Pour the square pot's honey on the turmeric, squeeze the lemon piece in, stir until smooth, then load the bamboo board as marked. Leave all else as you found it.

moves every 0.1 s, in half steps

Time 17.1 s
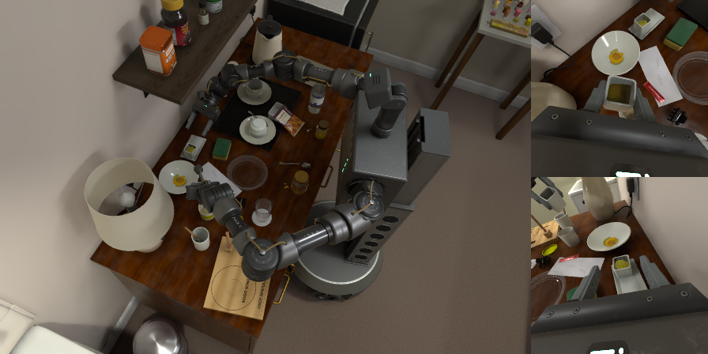C559 R448838512457541419411500547070e543793568 L454824437464577552593525527044e513766346

L427540582487488510500
L420546577487488510500
L418550571486488508500
L421550561488490507500
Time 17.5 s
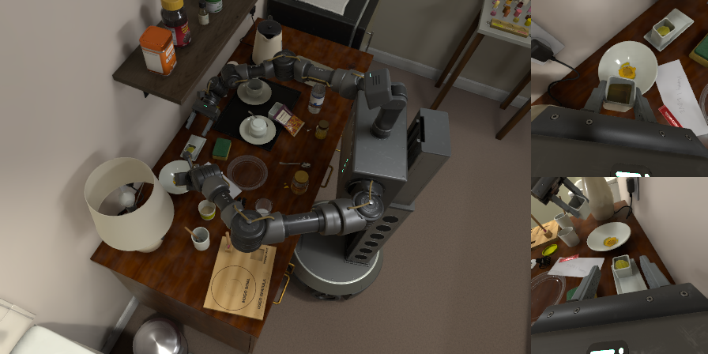C559 R448838512457541419411500547070e543793568 L439833452456579542589533531044e505768368

L426546552490490507500
L443536534492492506500
L460524520494494505500
L480512507
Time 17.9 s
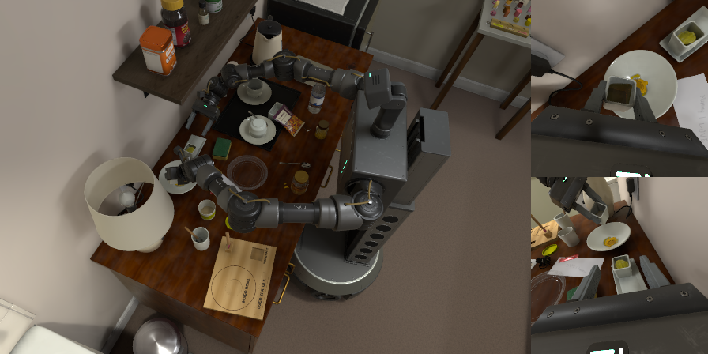C559 R448838512457541419411500547070e543793568 L429839458452580536587537534044e502772385

hold
L499498498
hold
hold
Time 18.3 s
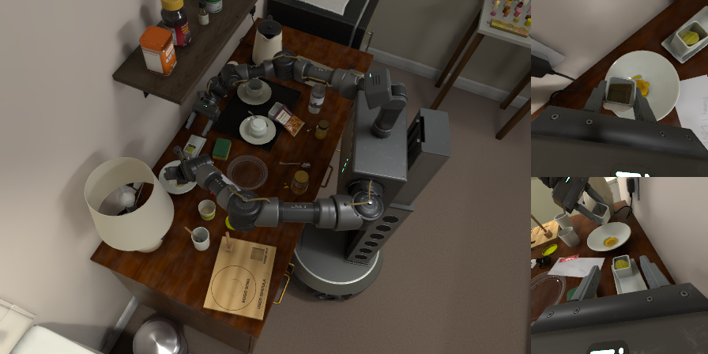C559 R448838512457541419411500546070e543793568 L429840458451580536586537534044e502772387

hold
hold
hold
hold
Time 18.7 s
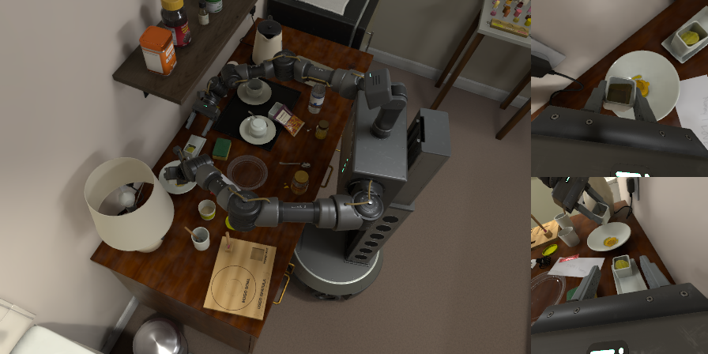C559 R448838512457541419411500546070e543793568 L429840458451580536586537534044e502772387

hold
hold
hold
hold
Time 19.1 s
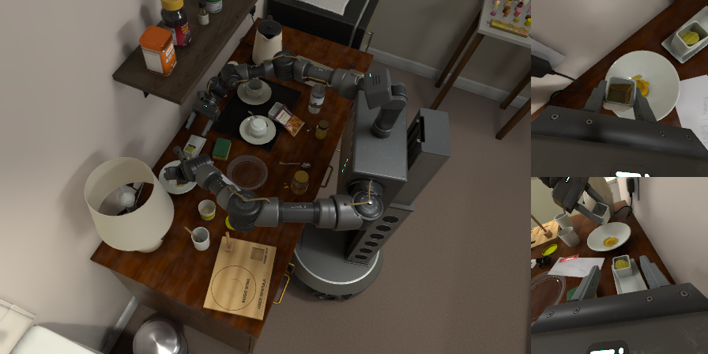C559 R448838512457541419411500546070e543793568 L429840458451580536586537534044e502772387

hold
L500498500497504502500
L498498501491508505500
L497496502485516509500
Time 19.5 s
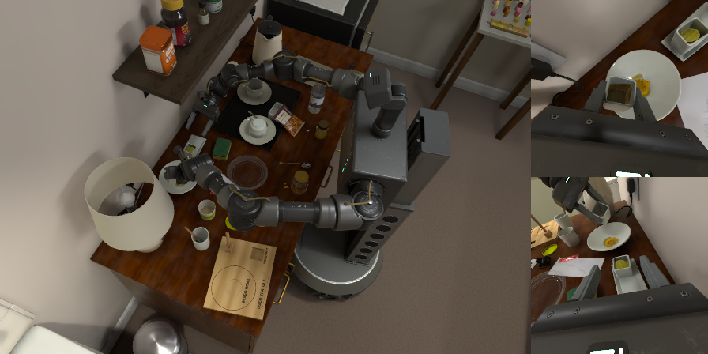C559 R448838512457541419411500546070e543793568 L429839458451580535587540530044e502772387

L495496504479520511500
L495496504474524512500
L496496505471524515500
L496494505472526516500
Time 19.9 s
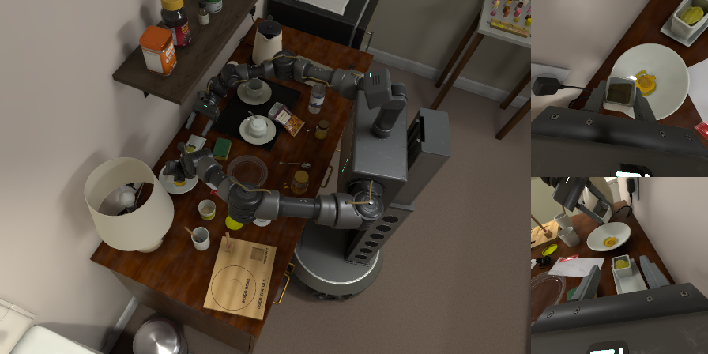C559 R448838512457541419411500546070e543793568 L428839459449581529586551508044e502769392

L496492505472524516500
L498492504473524518500
L498490507473524521500
L499492506473524521500
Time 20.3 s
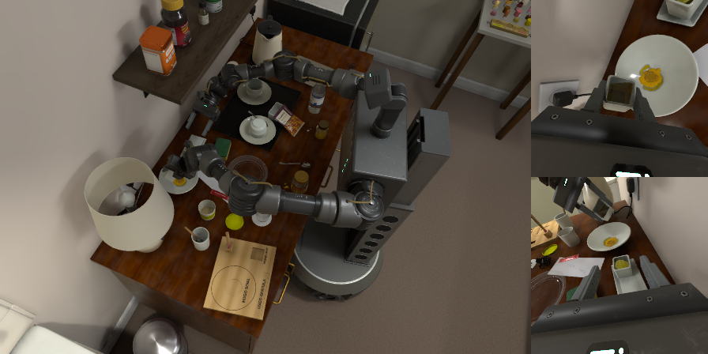C559 R448838512457541419411500546070e543793568 L427838460443579524578561485044e503765396

L498490507474522522500
L499488506473520524500
L500488507472518526500
L502488506474514528500
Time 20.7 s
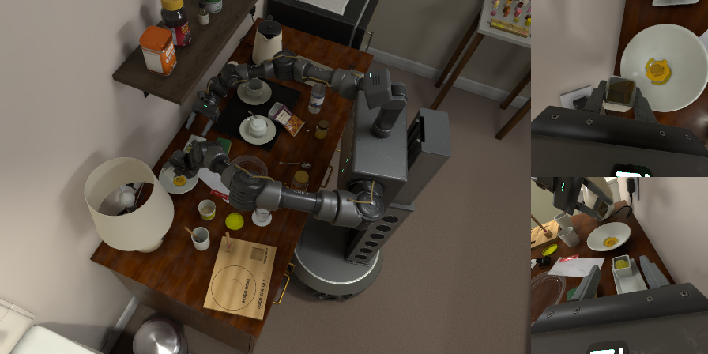C559 R448838512457541419411500546070e543793568 L427836462434573518565567464044e503762400

L502488506474512528500
L504488505473508531500
L505488506473506531500
L506490505473502531500
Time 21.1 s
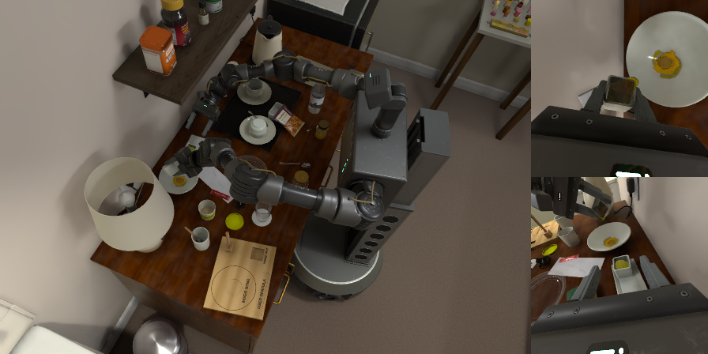C559 R448838512457541419411500546070e543793568 L427834463422561510548571449044e504760405

L506490505473500531500
L506490505473496531500
L506490505473494531500e510524558
L508490504473492531500e509538551
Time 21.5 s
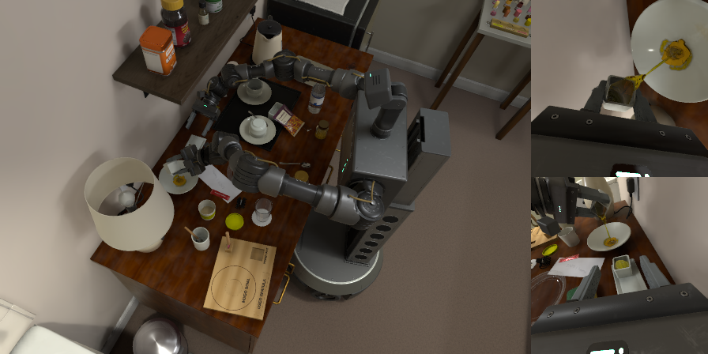C559 R448838512457540419411500547070e543793568 L428832464411545499536569437044e506762415

L508492504473492531500e510546553
L508492504472490529500e516552553
L506492505475490527500e513554550
L506494505480490520500e512550539
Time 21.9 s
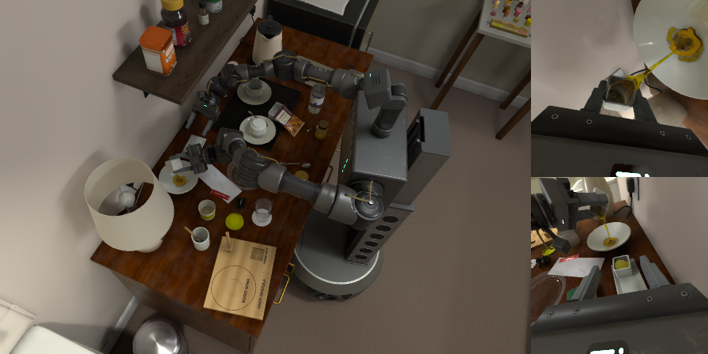C559 R448838512457540419411500546070e543793568 L430830465405527487528563428044e508771424

L505496504487494515500e511536524
L503498500492496509500
Le500514500
hold
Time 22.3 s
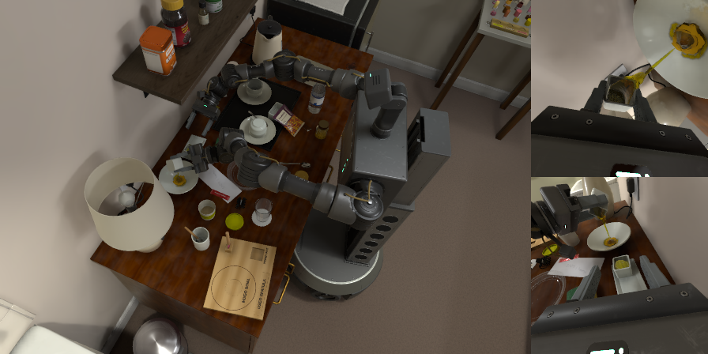C559 R448838512457540419411500546070e543793568 L430830465404521484526561425044e510776427

hold
hold
L502498499500500503500
hold
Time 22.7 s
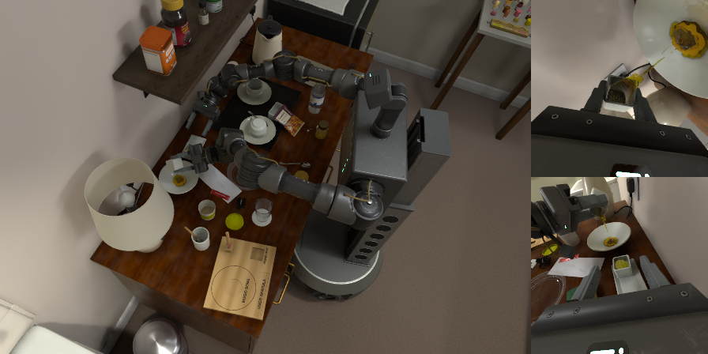C559 R448838512457540419411500546070e543793568 L430830465404521484526561425044e509777427

hold
hold
hold
hold
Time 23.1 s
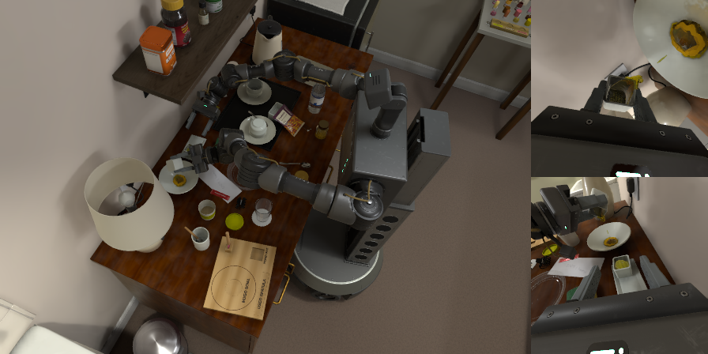C559 R448838512457540419411500546070e543793568 L430830465403520484526561425044e509777427

hold
hold
hold
L500500500498498501500
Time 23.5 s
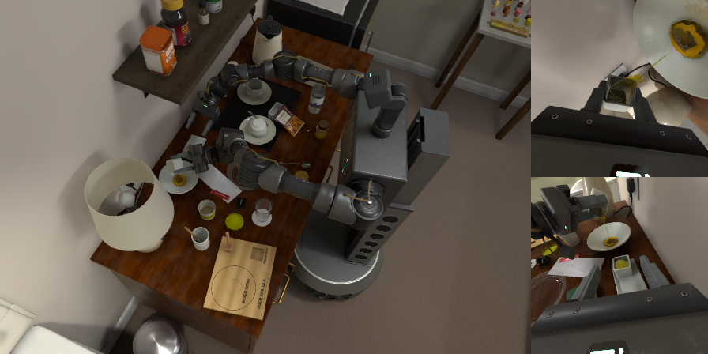C559 R448838512457541419411500546070e543793568 L430830465403520484526561425044e509777427

hold
L501500502
hold
hold
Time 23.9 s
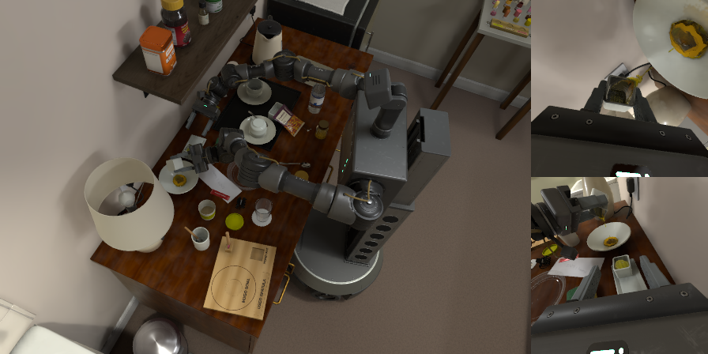C559 R448838512457541419411500546070e543793568 L430830465404520483526561425044e510777428

L502498499498500501500
hold
hold
hold
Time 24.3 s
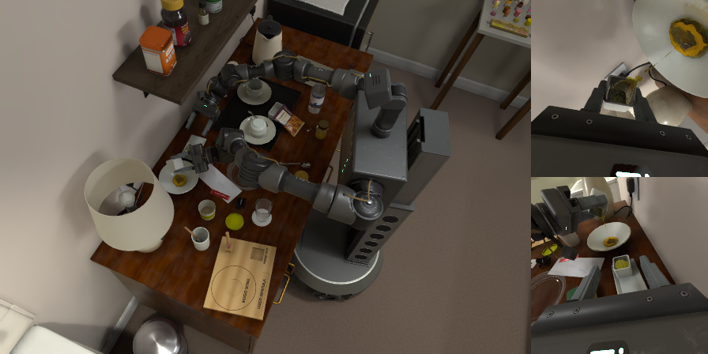C559 R448838512457540419411500546070e543793568 L430830465403519482526560424044e510778428

hold
L501500502498500501500
hold
hold
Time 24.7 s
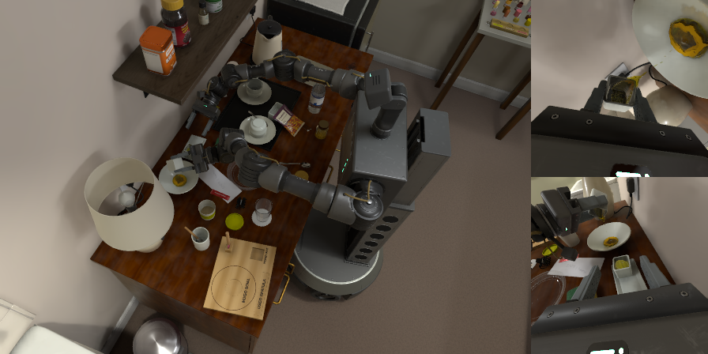C559 R448838512457541419411500546070e543793568 L431830465403519482525560424044e510778428

hold
L502498499498498501500
hold
hold
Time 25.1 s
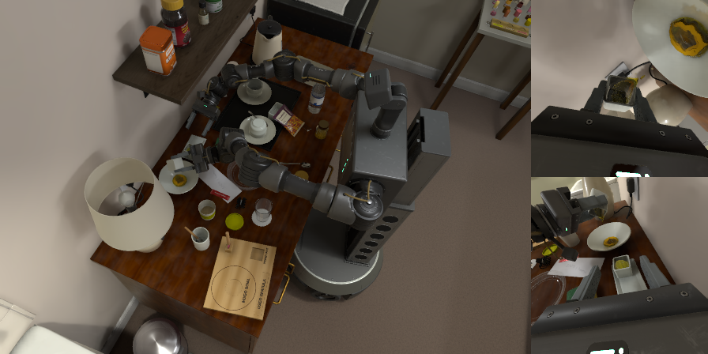C559 R448838512457541419411500546070e543793568 L431830465403518481526559424044e510778429

hold
hold
hold
L500500500500500503500
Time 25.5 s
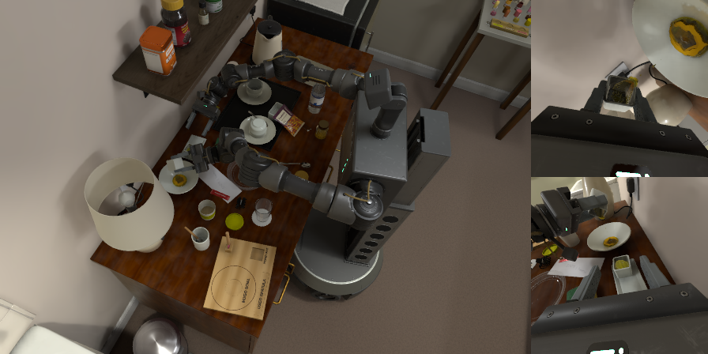C559 R448838512457541419411500546070e543793568 L431830465403518481526559424044e510778429

hold
hold
hold
L502498499498498501500
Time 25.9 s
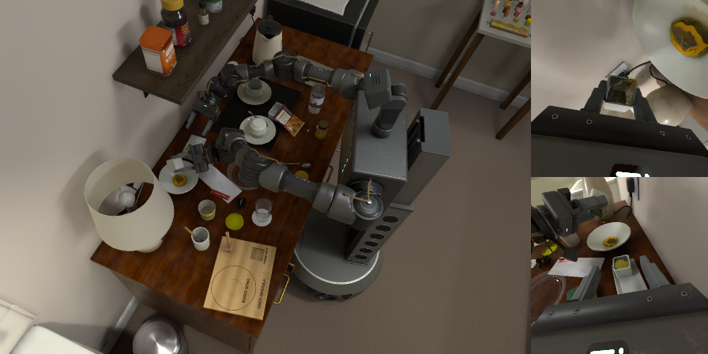C559 R448838512457541419411500546070e543793568 L431830465403517481525559424044e511779429

hold
hold
hold
hold
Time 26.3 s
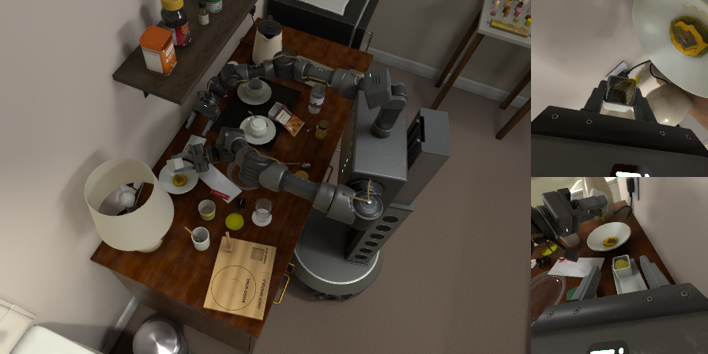C559 R448838512457540419411500546070e543793568 L431830465403516480526559423044e511779430

L500500500498500501500e498508494
Le495510491
hold
hold
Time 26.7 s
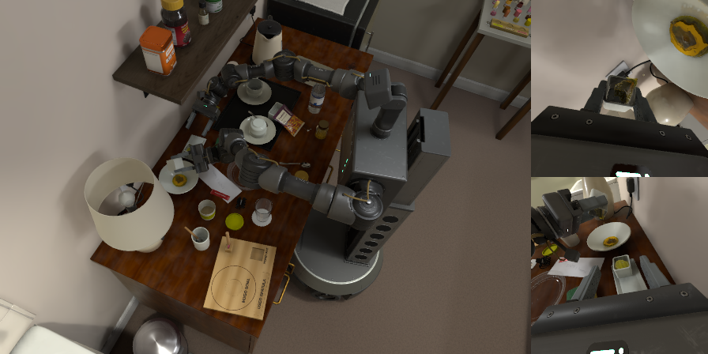C559 R448838512457541419411500546070e543793568 L431830465403516480525559423044e510781429

hold
L503498500498500501500
hold
hold
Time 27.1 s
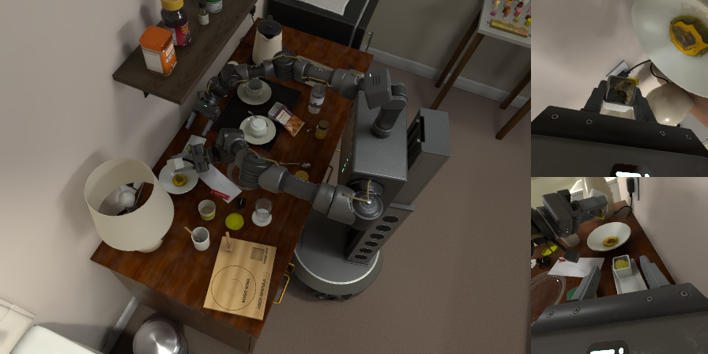C559 R448838512457540419411500546070e543793568 L431830465403515480525558423044e510781429

hold
L500498500498498501500
hold
hold
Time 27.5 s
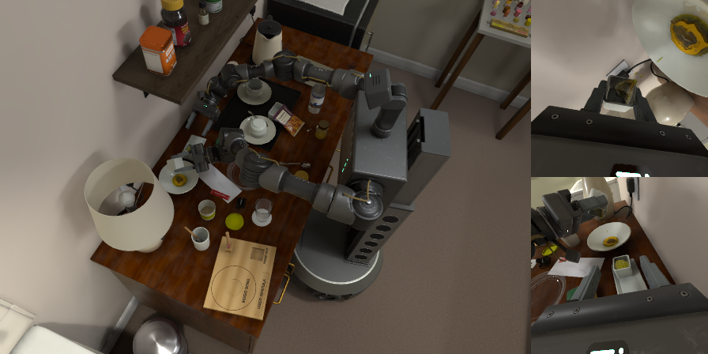C559 R448838512457540419411500546070e543793568 L431830465403515479525558422044e511781430

hold
hold
hold
L502500499498500501500
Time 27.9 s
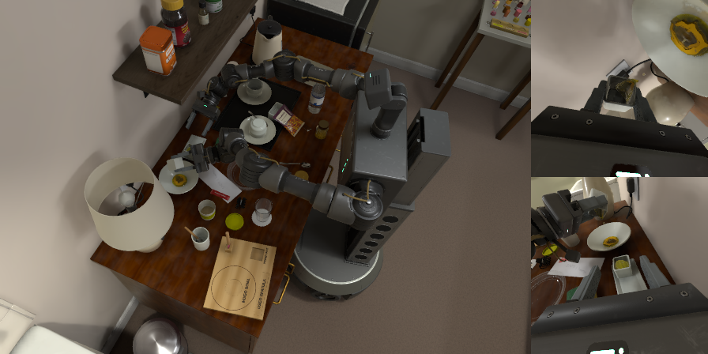C559 R448838512457541419411500546070e543793568 L431830465403515479525558422044e511781430

hold
hold
hold
L500498500498498501500
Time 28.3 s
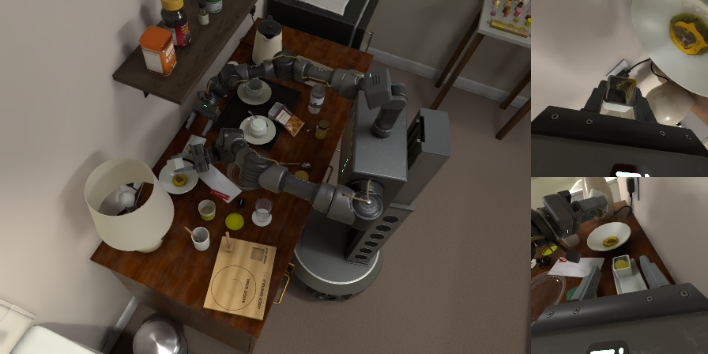C559 R448838512457541419411500546070e543793568 L431830465403514479525557422044e511781430

hold
hold
hold
hold
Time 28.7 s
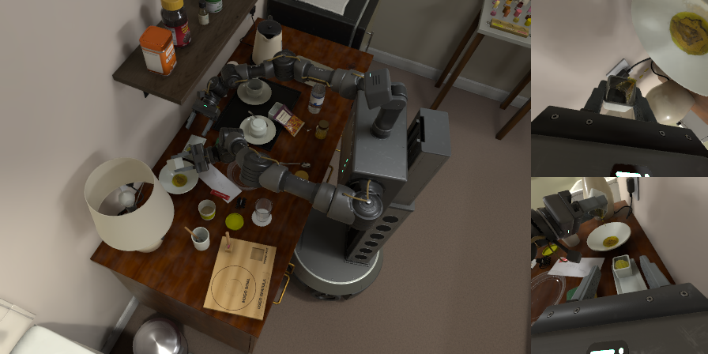C559 R448838512457540419411500546070e543793568 L431830465403513478526557422044e511782431

L501500502500500503500
hold
hold
L502498499
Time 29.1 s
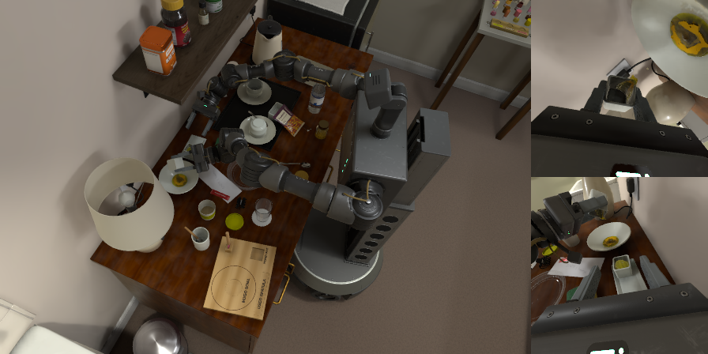C559 R448838512457540419411500546070e543793568 L431830465403512478525557422044e512783431

hold
hold
L500498500498498501500
hold
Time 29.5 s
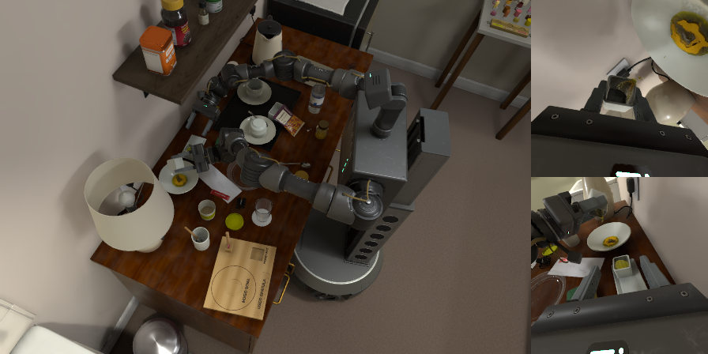C559 R448838512457541419411500546070e543793568 L431830465403512477525557422044e512783431

hold
hold
hold
hold
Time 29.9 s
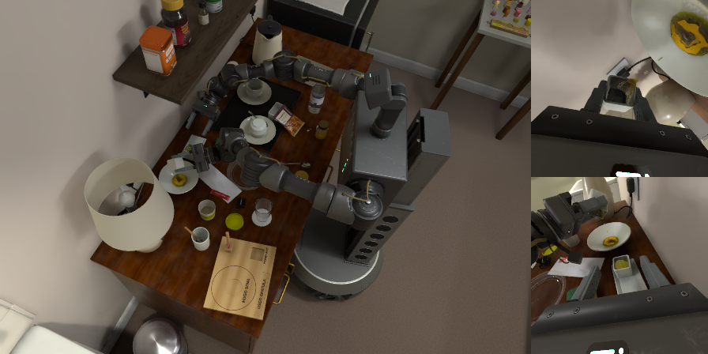C559 R448838512457541419411500546070e543793568 L431830465403512477525557422044e512783432

hold
hold
hold
hold
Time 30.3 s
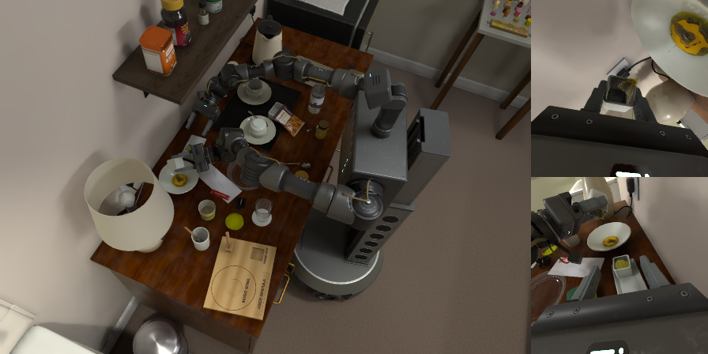C559 R448838512457540419411500546070e543793568 L431830465403512477525557422044e512783432

hold
hold
hold
hold
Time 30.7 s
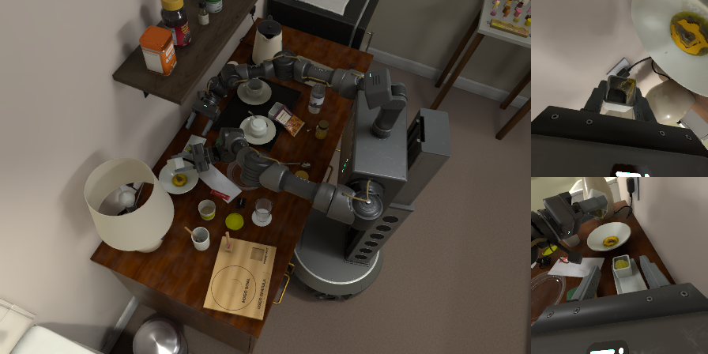C559 R448838512457540419411500546070e543793568 L431830465403512477525557422044e512783432

hold
hold
hold
hold
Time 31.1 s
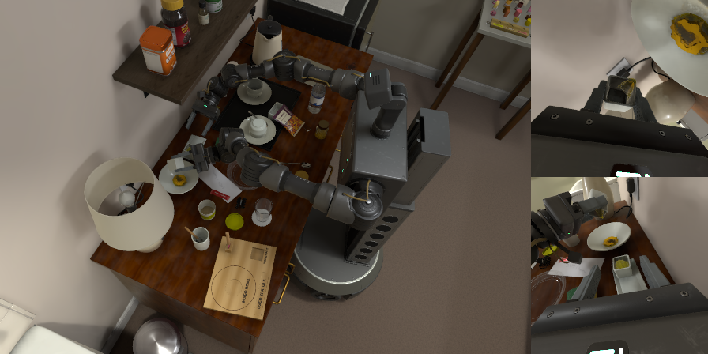C559 R448838512457540419411500546070e543793568 L431830465403512477525557422044e512783432

L499500498504504495500
L498502497508506491500
L495502494518510484500
L495506494523512477500
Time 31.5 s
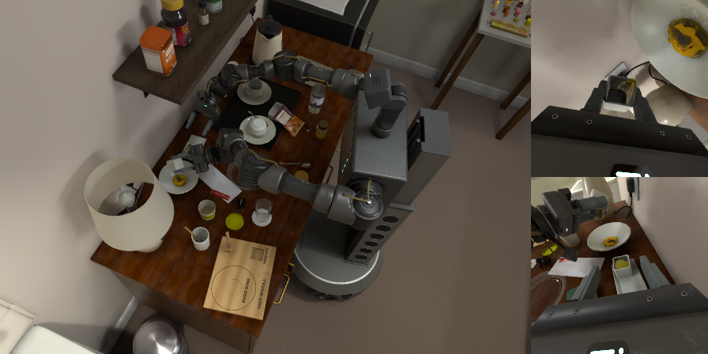C559 R448838512457540419411500546070e543793568 L430830464404520483526560425044e510780428

L494502495528514474500
L494506495528514471500
L494506495530512470500
L494506495528510468500
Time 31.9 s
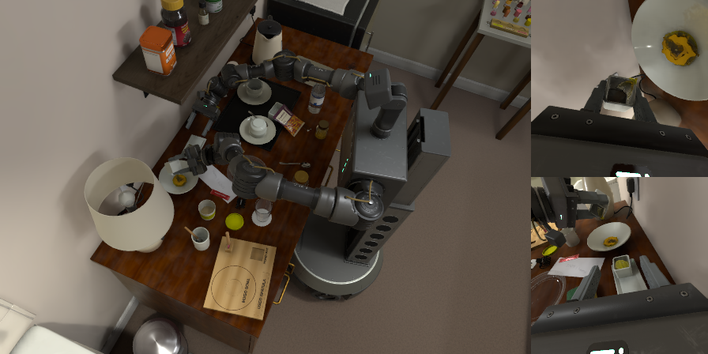C559 R448838512457540419411500546070e543793568 L429832463408540496533568434044e505771415

L494506495528508468500
L494508495528508468500
L494508495528504468500e490498442
L494508495527502466500
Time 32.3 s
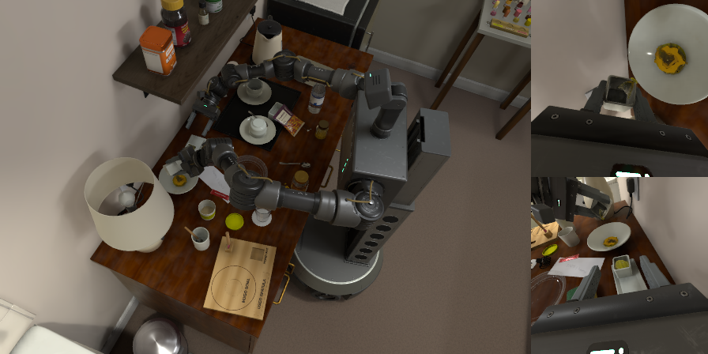C559 R448838512457540419411500547070e543793568 L428833463419558508545571446044e503768403

L495510494527498466500
L495512494528494468500
L498512494530490470500
L498512494528488471500
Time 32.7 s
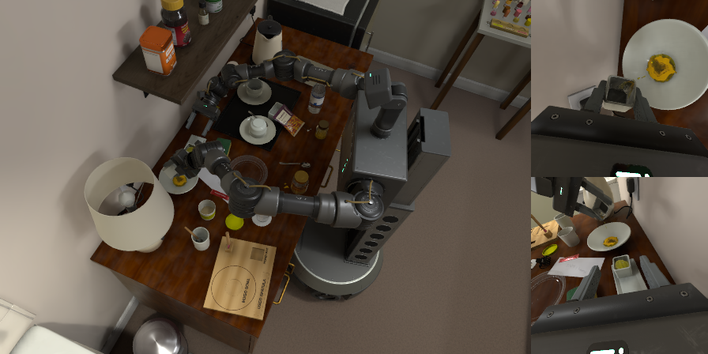C559 R448838512457541419411500546070e543793568 L427835462432571517562568461044e502769397

L500510493528484471500
L501510492528482474500
L501508492528478474500
L502508493527478476500
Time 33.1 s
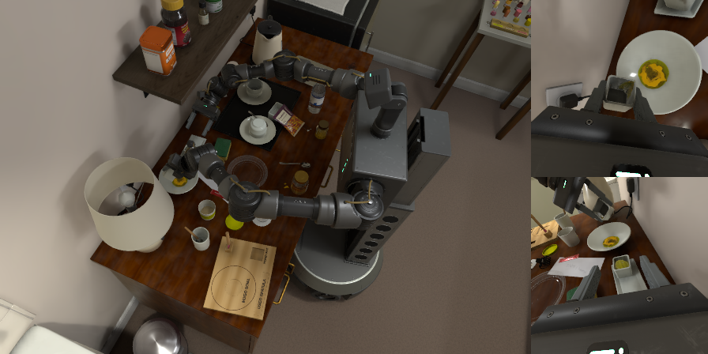C559 R448838512457541419411500546070e543793568 L427837460443579523577561482044e502772395

L504506495527476479500
L505508494528474481500
L505506494528474481500
L504504492529474482500
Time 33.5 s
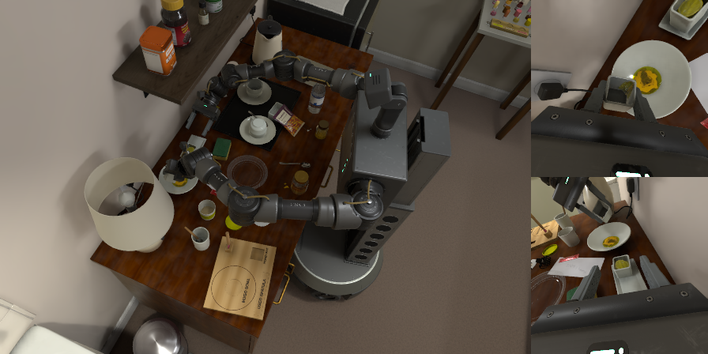C559 R448838512457541419411500546070e543793568 L428839459449581529586551506044e502775392

R498506494 L508502494529474485500
R495514486 L512498493529472485500
R491524479 L525482483529474488500
R489528476 L540466474527476489500
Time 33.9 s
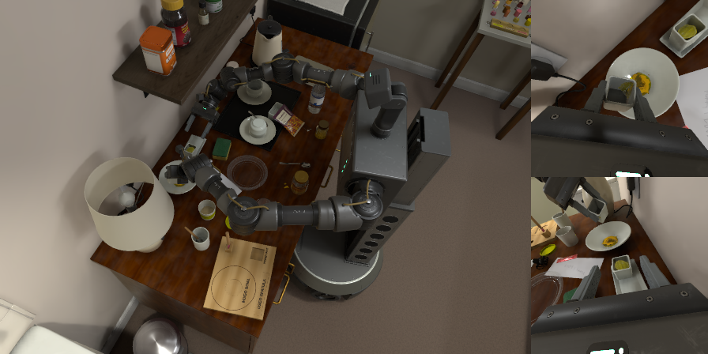C559 R447841509458540419411500546070e542794566 L431837457451579536586540530044e502778385

R488532474 L559444459522482493500
R489530473500498500500 L573428451516488495500
R489530473 L581420445513490497500
R488530474 L582420442513492497500
